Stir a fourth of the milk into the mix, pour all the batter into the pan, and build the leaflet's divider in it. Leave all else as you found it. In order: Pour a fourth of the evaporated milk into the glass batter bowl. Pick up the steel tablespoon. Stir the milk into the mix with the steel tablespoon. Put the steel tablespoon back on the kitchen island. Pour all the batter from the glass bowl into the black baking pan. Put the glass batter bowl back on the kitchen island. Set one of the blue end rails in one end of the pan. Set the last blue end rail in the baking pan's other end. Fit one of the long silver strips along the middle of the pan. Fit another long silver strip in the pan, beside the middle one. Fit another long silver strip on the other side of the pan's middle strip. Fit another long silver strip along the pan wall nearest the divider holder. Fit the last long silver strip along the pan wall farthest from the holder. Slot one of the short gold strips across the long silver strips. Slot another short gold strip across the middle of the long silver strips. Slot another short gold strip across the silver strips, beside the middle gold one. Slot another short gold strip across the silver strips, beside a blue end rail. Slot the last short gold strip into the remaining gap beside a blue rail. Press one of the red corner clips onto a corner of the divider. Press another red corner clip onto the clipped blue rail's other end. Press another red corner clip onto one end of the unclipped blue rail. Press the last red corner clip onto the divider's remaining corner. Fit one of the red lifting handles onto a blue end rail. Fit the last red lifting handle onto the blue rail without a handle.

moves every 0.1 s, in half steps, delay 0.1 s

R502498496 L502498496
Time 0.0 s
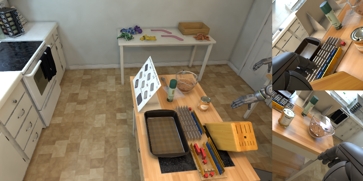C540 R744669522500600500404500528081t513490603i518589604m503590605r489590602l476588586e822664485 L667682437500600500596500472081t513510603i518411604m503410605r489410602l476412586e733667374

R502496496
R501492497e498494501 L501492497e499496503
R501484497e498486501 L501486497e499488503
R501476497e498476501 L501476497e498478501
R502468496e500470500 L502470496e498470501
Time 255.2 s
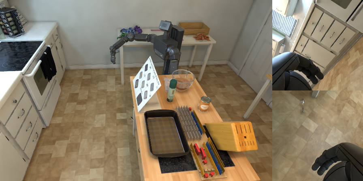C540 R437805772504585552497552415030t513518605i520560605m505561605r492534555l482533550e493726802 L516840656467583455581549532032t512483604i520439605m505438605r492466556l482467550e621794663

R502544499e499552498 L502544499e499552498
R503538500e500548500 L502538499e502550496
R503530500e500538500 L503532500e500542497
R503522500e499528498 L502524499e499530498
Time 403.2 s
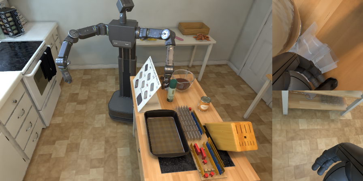C540 R350733568463585536563552442030t513518605i520560605m505561605r492534555l482533550e363655631 L569737556445582516416447486019t513476604i520445605m506445605r492466555l482467550e573636601

hold
hold
hold
hold
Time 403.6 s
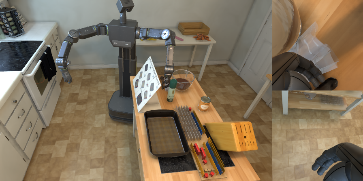C540 R350733568463585536563552442030t513518605i520560605m505561605r492534555l482533550e363655631 L569737556445582516416447486019t513476604i520445605m506445605r492466555l482467550e573636601

hold
hold
hold
hold
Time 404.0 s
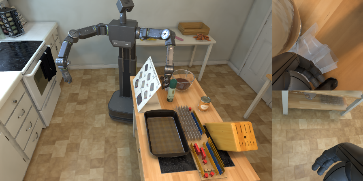C540 R350733568463585536563552442030t513518605i520560605m505561605r492534555l482533550e363655631 L569737556445582516416447486019t513476604i520445605m506445605r492466555l482467550e573636601

hold
hold
hold
hold
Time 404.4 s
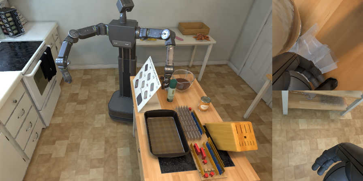C540 R350733568463585536563552442030t513518605i520560605m505561605r492534555l482533550e363655631 L569737556445582516416447486019t513476604i520445605m506445605r492466555l482467550e573636601

hold
hold
hold
hold
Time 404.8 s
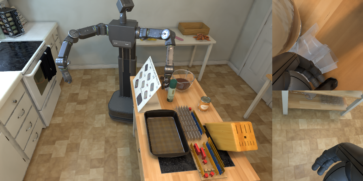C540 R350733568463585536563552442030t513518605i520560605m505561605r492534555l482533550e363655631 L569737556445582516416447486019t513476604i520445605m506445605r492466555l482467550e573636601

hold
hold
hold
hold
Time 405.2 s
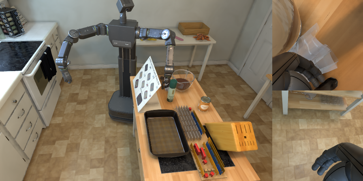C540 R350733568463585536563552442030t513518605i520560605m505561605r492534555l482533550e363655631 L569737556445582516416447486019t513476604i520445605m506445605r492466555l482467550e573636601

hold
hold
hold
hold
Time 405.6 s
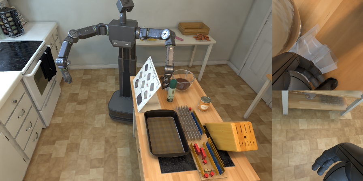C540 R350733568463585536563552442030t513518605i520560605m505561605r492534555l482533550e363655631 L569737556445582516416447486019t513476604i520445605m506445605r492466555l482467550e573636601

hold
hold
hold
hold
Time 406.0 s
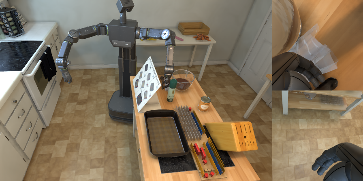C540 R350733568463585536563552442030t513518605i520560605m505561605r492534555l482533550e363655631 L569737556445582516416447486019t513476604i520445605m506445605r492466555l482467550e573636601

hold
hold
hold
hold
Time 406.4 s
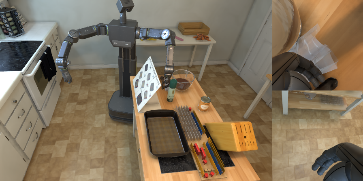C540 R350733568463585536563552442030t513518605i520560605m505561605r492534555l482533550e363655631 L569737556445582516416447486019t513476604i520445605m506445605r492466555l482467550e573636601

hold
hold
hold
hold
